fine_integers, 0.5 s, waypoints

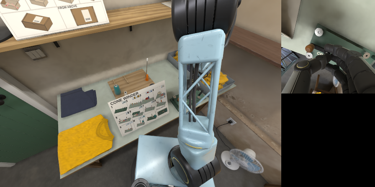R 537 -110 896, 0 0 -100, 80 -60 0, 0, tips 0 -3 172, 30 -2 174, 0 14 179, -30 0 174. Base. Camera 13 209 1595, 59 5 -81, 9 -100 0
53735,-11040,89582,28129,13979,-27,0,0,-332,17236,3034,-194,17370,0,1385,17911,-3034,-25,17396,0,0,0

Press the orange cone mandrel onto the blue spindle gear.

53789,-11055,91477,28133,13988,-44,3055,0,-2805,17559,3034,2506,17770,0,2586,17811,-3034,2601,17764,-17,-2,-1
